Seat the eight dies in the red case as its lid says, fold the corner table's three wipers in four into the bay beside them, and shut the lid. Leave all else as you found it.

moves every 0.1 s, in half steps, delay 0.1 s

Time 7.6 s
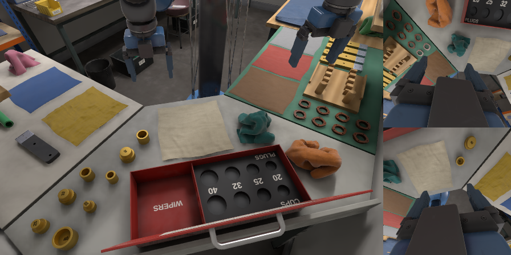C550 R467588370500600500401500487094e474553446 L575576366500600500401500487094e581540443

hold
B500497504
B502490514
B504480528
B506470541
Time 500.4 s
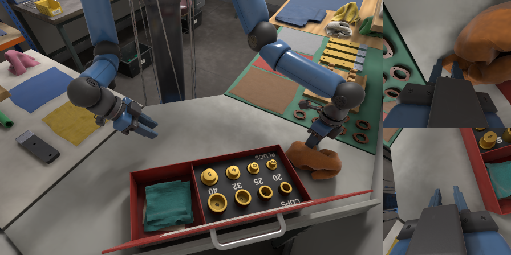C550 R465626350564577506511499401032e417600423 L603653353500600499417500444026e556584417

hold
L499506501500500500495
hold
hold
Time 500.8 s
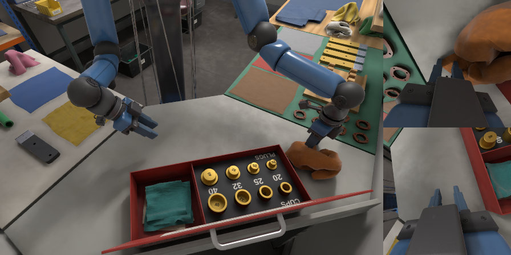C550 R465626350564577506511499401032e417600423 L603653353500600499417500444026e555584417

hold
hold
hold
L499506501500500500496
hold
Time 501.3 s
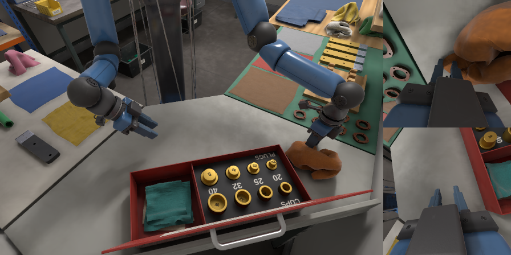C550 R465626350564577506511499401032e417600423 L603653353500600499417500444021e555584417

hold
hold
L499506501501500501496
hold
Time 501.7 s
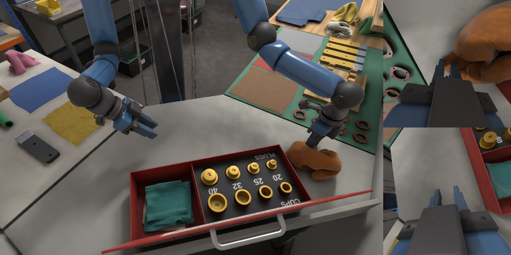C550 R465626350564577506511499401032e417600423 L602653353500600499417500444014e555584417

hold
hold
L500506503500500500496
hold
hold
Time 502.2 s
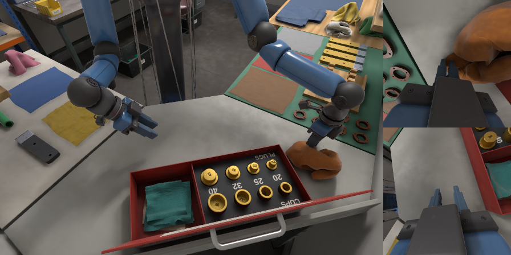C550 R465626350564577506511499401032e417600423 L603653353500600499417500444009e555584417

hold
L499506501500500500497
hold
L499506501500500500504
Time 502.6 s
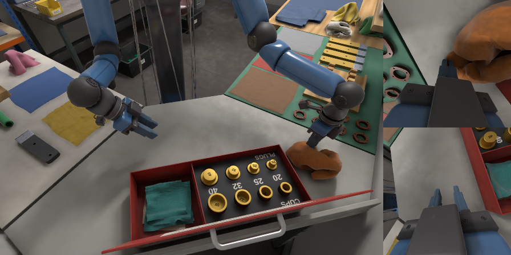C550 R465626350564577506511499401032e417600423 L603653353500600499417500444003e555584417

hold
L499506501501500501495
hold
hold
hold
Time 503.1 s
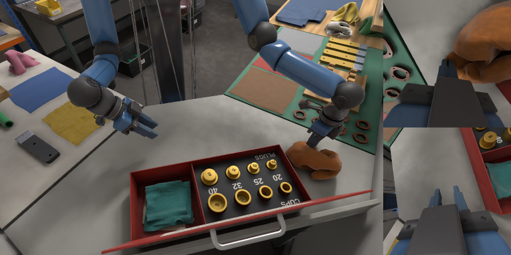C550 R465626350564577506511499401032e417600423 L603653353500600499417500444001e555584417

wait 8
L500506503500500500510
hold
hold
hold
hold
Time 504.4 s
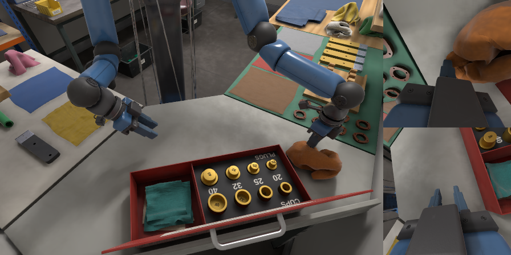C550 R465626350564577506511499401032e417600423 L603653353500600499417500444004e555584417

hold
L499506501500500500508
hold
hold
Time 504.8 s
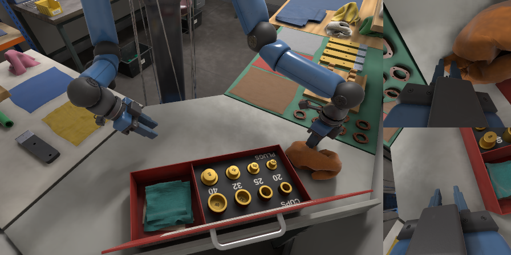C550 R465626350564577506511499401032e417600423 L603653353500600499417500444018e555584417

hold
L499506501501500501508
hold
hold
hold
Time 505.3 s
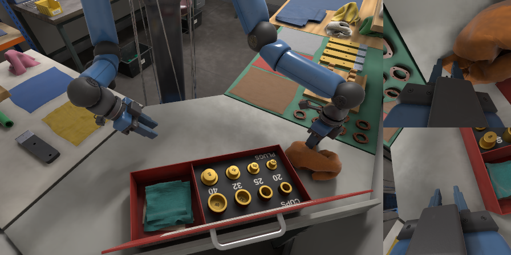C550 R465626350564577506511499401032e417600423 L603653353500600499417500444025e555584417

L499506504500496500500
L497506506500492500500
L494506508500486500500
L491506511500480500500
L490506513501476501500
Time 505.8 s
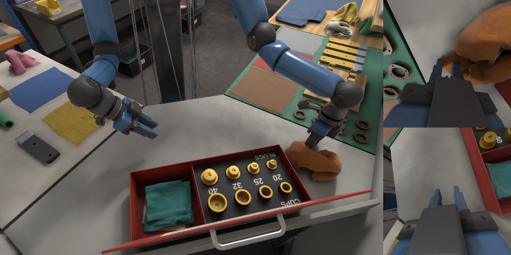C550 R465626350564577506511499401032e417600423 L602653353500600499421500439025e555585418

L490506513501476501500
L490506513500476500500
L490506513500476500500
L490506513501476501500
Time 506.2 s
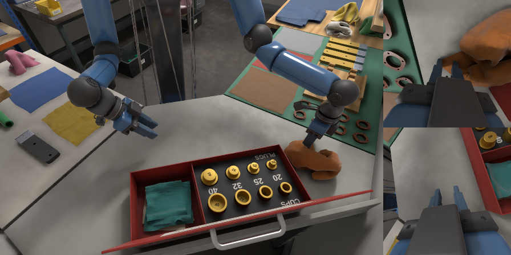C550 R465626350564577506511499401032e417600423 L600653356501600499433500426025e553588420

L490506513501476501500
L490506513501474501500
L490506513501474501500
L490506513500476500500
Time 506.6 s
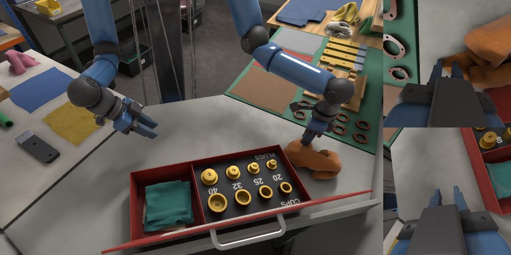C550 R465626350564577506511499401032e417600423 L599653358500600499448499415025e551590422

L490506513500476500500
L489506514501476501500
L487506513501476501500
L487506513500474500500
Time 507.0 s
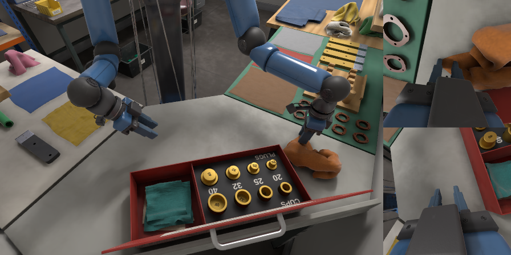C550 R465626350564577506511499401032e417600423 L597653360500600499464499407025e549592425

L484506513500474500500
L481506513501476501500
L481506513501476501500
L479506512501476501500
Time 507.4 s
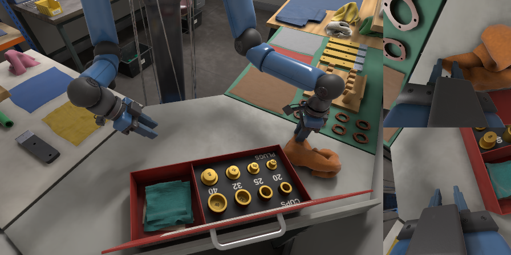C550 R465626350564577506511499401032e417600423 L594653362501600499482499402025e547594427

L474506511501476501500
L472506511500474500500
L470506510500474500500
L470506510501476501500
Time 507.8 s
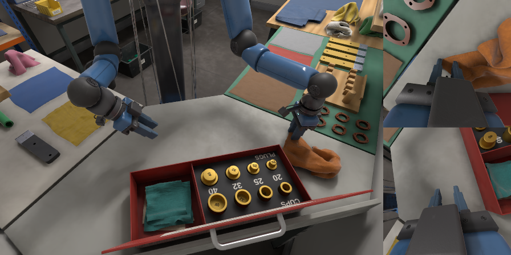C550 R465626350564577506511499401032e417600423 L589653364501600499501499400025e543596430

L470506510500476503500
L469506511499476501500
L469506511500476500500
L469506511501476501500
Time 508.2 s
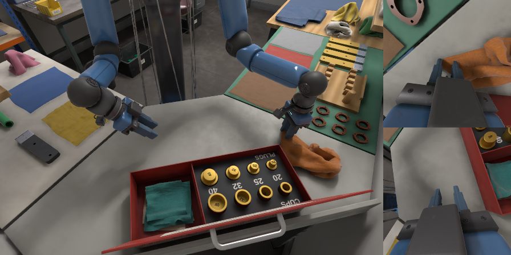C550 R465626350564577506511499401032e417600423 L583653366500600499519499402025e540599434

L466506511501474501500
L462506509501474501500
L460506511501476501500
L457506511500478500500
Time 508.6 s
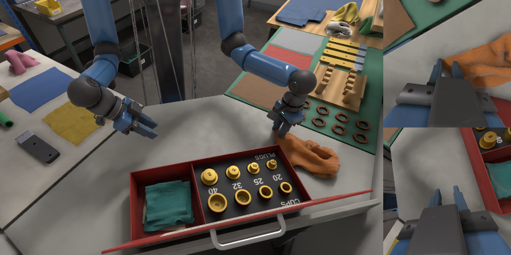C550 R465626350564577506511499401032e417600423 L576653368501600499537499407025e536601437

L450506512500478500500
L443506511500480503500
L439506512500480503500
L436506512500480500500
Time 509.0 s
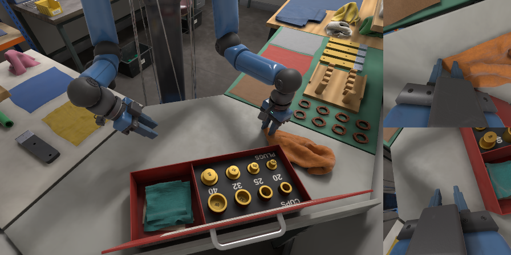C550 R465626350564577506511499401032e417600423 L566653370500600499552499414025e531603442

L436506512500480500500
L443506511501480501500
L453506509501484501500
L467506507501490501500
